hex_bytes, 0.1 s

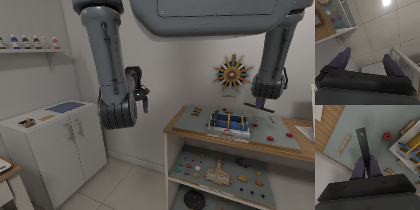R 609 341 877, 0 100 0, -90 0 -43, 19. L -121 307 759, 0 100 0, -82 0 -57, 94. Base. Camera 456, -1 33 94, 100 4 0

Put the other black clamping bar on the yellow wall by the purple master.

85A9287FF7FF802979FFF800800800800800800000800800800
